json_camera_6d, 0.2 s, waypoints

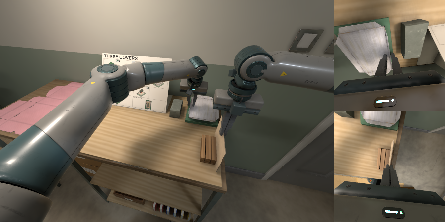R 211 77 500, 0 75 66, 97 15 -18, 1. L 141 -45 774, 7 52 85, -97 -16 18, 16. Base. Camera 536, 0 -75 -66
{"right": {"position": [0.211, 0.077, 0.500], "rotation": [0.239, -0.639, 0.731, 0.971, 0.155, -0.182], "gripper": 0.001}, "left": {"position": [0.141, -0.045, 0.774], "rotation": [-0.224, 0.840, -0.494, -0.972, -0.155, 0.177], "gripper": 0.016}, "base": [0.000, 0.000, 0.000]}

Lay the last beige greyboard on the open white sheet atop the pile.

{"right": {"position": [0.211, 0.075, 0.498], "rotation": [0.239, -0.640, 0.731, 0.971, 0.154, -0.182], "gripper": 0.000}, "left": {"position": [0.141, -0.048, 0.772], "rotation": [-0.223, 0.840, -0.494, -0.972, -0.155, 0.177], "gripper": 0.016}, "base": [0.000, 0.000, 0.000]}
